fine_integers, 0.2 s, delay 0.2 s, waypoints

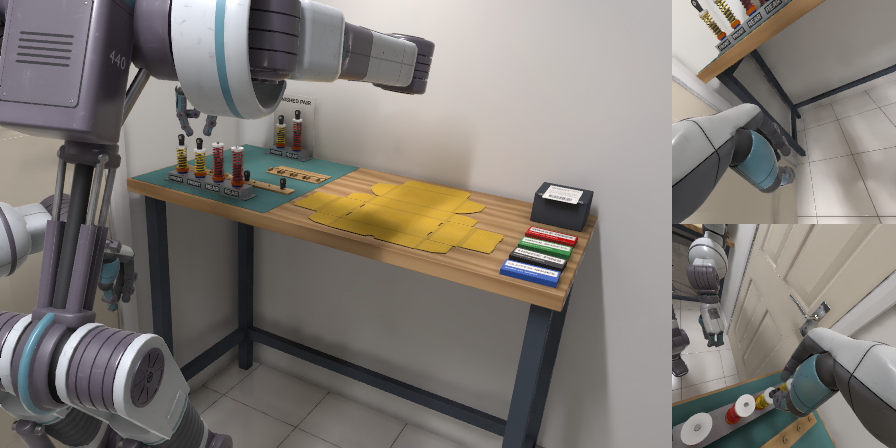R 609 117 1003, 0 0 -100, -43 91 0, 10, tips 21 37 153, 23 80 155, 9 55 92. L 274 169 688, 0 0 -100, -100 0 0, 20, tips 22 -38 153, 30 -78 154, 6 -78 154. Base. Camera -753 -479 1333, 92 16 -36, 19 -98 6
60891,11722,100265,6844,-30654,48,975,2143,3692,15349,2335,7957,15500,890,5456,9241,27390,16929,68820,-22232,22171,1,1968,2153,-3800,15328,2972,-7775,15435,597,-7841,15430,0,0,0

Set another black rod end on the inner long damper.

60974,11570,102973,2599,-31293,88,907,2145,3708,15351,2331,7899,15499,886,5377,9147,27339,16907,68862,-22223,22160,-56,2017,2166,-3766,15336,2969,-7836,15453,598,-7880,15443,11,8,1
